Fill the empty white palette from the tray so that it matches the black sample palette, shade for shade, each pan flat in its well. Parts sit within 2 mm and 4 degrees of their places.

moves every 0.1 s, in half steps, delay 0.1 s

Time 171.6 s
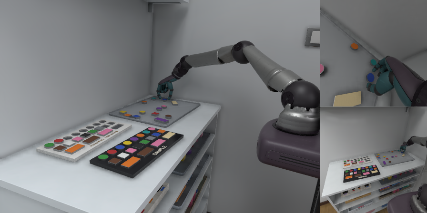C515 R510583609500600500408500539022t515521624i515573625m506543574r490540566l478539560e591511534

R502508498t500504500i500495500
Rt500504500i500495500
Ri500495500
Rt500500501i500494500
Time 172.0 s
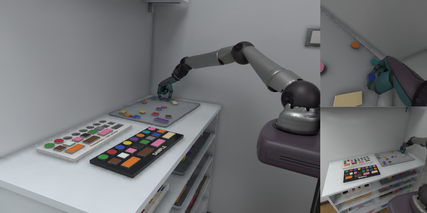C515 R510585609500600500408500539016t515525624i515568626m506543574r490540566l478539560e591512535

Rt500502500i501496499r500500499
Rt500508498i501493498m500500498r500500497l501501498
Rt501513497i502490497m500500497
Rm500500497r500500497l501501497
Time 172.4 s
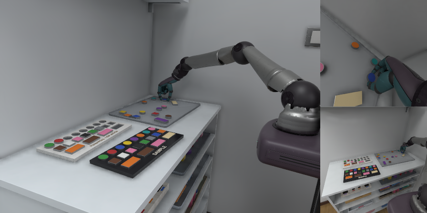C515 R510585609500600500408500539014t515525624i515566625m507544573r490540564l479540558e591512535

Rt501512497i501488497m500500497r500500497
R500488498m500500497r500500497l500500498
R500470498m500500497r500500497l500500498
R495456486500498500500
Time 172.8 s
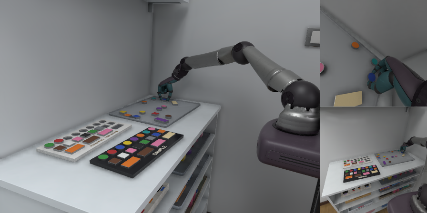C515 R510583609500600500408500539014t515526624i515566625m507544569r490540561l479540555e591511534

R483450465500494500500i502488497m500500497r500501497l500501498
R467458435500490500500
R448466406500486500500m500500497r500501497l500501498
R438474385500484500500
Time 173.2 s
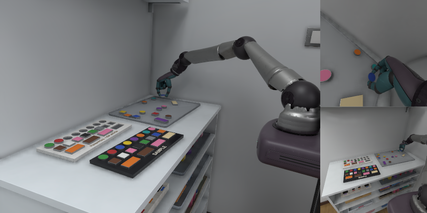C515 R505576600500600500406500535013t515526624i515566625m507544566r490541558l478541553e590504531

R434482377500482500500m500501498r500501498l500501498
R434488375500482500500
R432494375500482500500
R432496375500482500500m500501499r499502499
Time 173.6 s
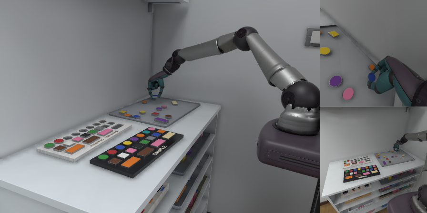C515 R493574580500600500403500525014t515526624i515566625m507545564r490542556l478542551e588495525

R432498375500482500500
R434498375500482500500
R434498375500482500500e467484471
R434498375500484500500
